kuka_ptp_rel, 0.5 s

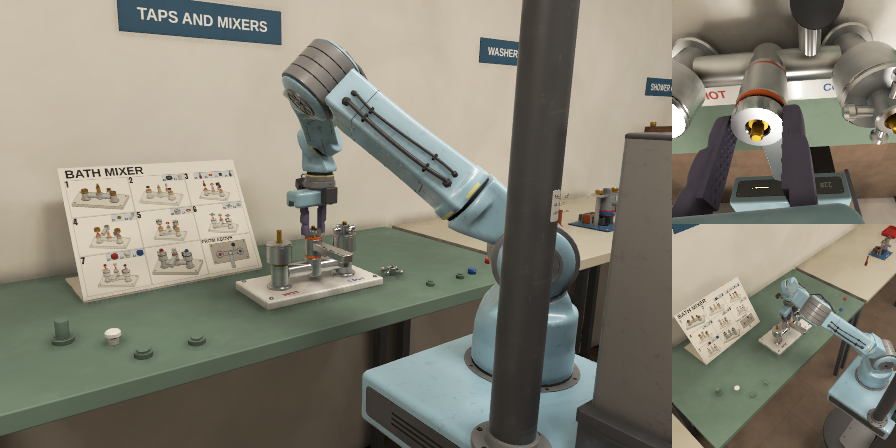R joints -43 50 -67 99 29 78 112, 578 26 140, 1 1 -100, 12 -99 -1, 34. Torso joints 532. Base. Camera -381 664 397, 80 -57 -21, -58 -82 1

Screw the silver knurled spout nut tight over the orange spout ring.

PTP_REL {A1 -6.04, A2 11.17, A3 -15.90, A4 2.88, A5 6.12, A6 15.22, A7 44.37}
GRIP(0.0)
